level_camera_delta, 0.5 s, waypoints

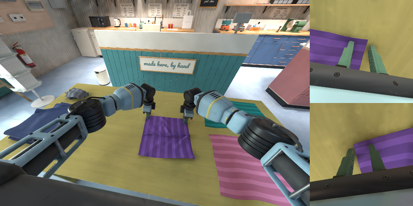R 200 550 429, 0 100 0, -13 0 -99, 32. L -42 553 471, 0 100 0, 13 0 99, 32. Base. Head 9 43. Camera 1368, 0 68 73, 100 0 0

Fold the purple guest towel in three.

R500504500500500500492 L500502500500500500492 B500500500
